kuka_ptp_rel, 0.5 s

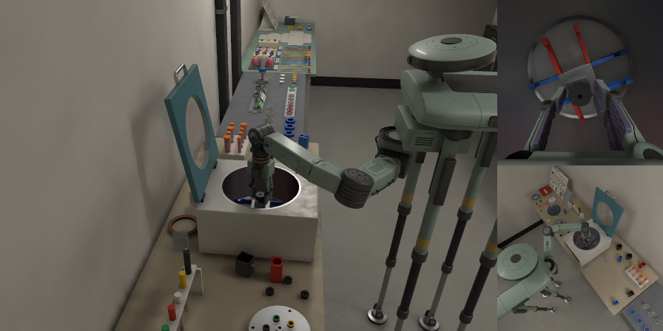R joints -66 101 80 105 77 97 70, 696 101 157, 0 0 -100, -93 36 0, 48. Torso joints 598. Base. Camera 579 1344 1036, 11 -85 -52, -99 -12 0

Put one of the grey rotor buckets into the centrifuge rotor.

PTP_REL {A1 -1.54, A2 3.68, A3 -2.95, A4 -5.04, A5 -3.78, A6 3.11, A7 -5.27}
GRIP(57.9)
